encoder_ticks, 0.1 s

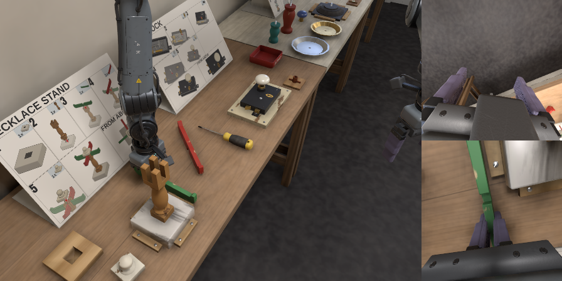R joints 5 69 -87 67 -8 2 -129, 95 -594 779, 0 0 -100, 61 -79 0, 13. L joints 8 -6 -39 90 0 -100 39, 390 -36 994, 0 0 -100, 0 -100 0, 94. Torso joints 654. Base. Camera 776 -645 1580, -67 23 -70, 33 95 0
2107,2830,1061,2805,1954,2072,576,13,2137,1978,1609,3077,2051,906,2488,94,654,0,0,2048

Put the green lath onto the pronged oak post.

2107,2896,1065,2896,1949,2047,582,6,2137,1978,1609,3077,2051,906,2488,94,654,0,0,2048
